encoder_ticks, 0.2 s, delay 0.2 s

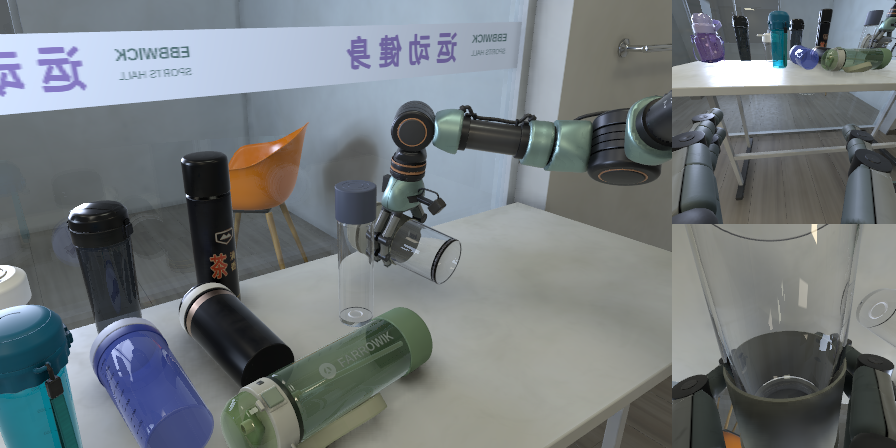R joints 6 56 91 50 -91 -57, 461 -544 78, 10 -10 -99, 53 85 -3, 67, tips 0 -44 144, 12 40 146, -12 41 146. L joints -11 38 71 134 -62 -26, 465 335 17, 62 -76 -17, -78 -62 -4, 126, tips 0 75 145, 12 -74 147, -12 -74 147. Torso joints 665. Camera 381 329 471, 20 -91 -37, -98 -21 -2
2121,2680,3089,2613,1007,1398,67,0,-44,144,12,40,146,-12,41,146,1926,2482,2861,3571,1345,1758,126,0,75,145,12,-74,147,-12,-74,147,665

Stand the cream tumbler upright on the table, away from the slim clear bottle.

2035,2753,3168,2558,1120,1530,52,0,-18,141,12,14,141,-12,15,141,1926,2481,2861,3572,1344,1757,126,0,75,145,12,-74,147,-12,-74,147,665
